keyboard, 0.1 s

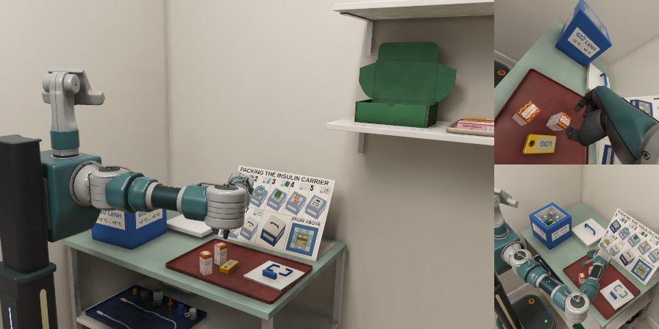R -80 562 1417, 8 99 7, -67 0 74, 21, tips 15 22 124, 15 72 125, 7 44 74, -10 40 66, -22 39 59. Base. Camera 677, 0 22 98, 100 -2 0

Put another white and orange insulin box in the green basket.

> f2 z5
